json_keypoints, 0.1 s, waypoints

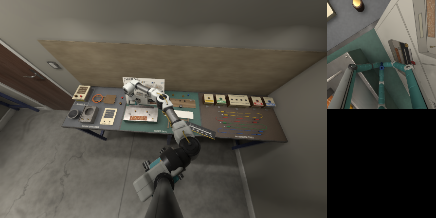R 700 -125 23, -4 3 -100, -12 -99 -3, 8, tips 0 -10 199, 9 6 199, -9 6 199. Base. Head -35 62. Camera 37 -43 1080, 38 -26 -89, -57 -82 0
{"arm": {"points": [705.2, -128.8, 143.3, 702.0, -110.6, 23.9, 698.6, -138.8, 23.1], "thumb": [0.0, -9.7, 198.6], "index": [9.3, 6.2, 199.2], "middle": [-9.3, 5.8, 199.0]}, "base": [0.0, 0.0, 0.000], "head": [-0.606, 1.084]}

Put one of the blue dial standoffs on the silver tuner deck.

{"arm": {"points": [704.4, -129.7, 147.3, 701.5, -114.8, 27.8, 699.2, -134.6, 27.1], "thumb": [0.0, 1.4, 194.5], "index": [-5.8, -2.8, 192.5], "middle": [5.8, -3.2, 192.5]}, "base": [0.2, 0.3, -0.001], "head": [-0.603, 1.085]}
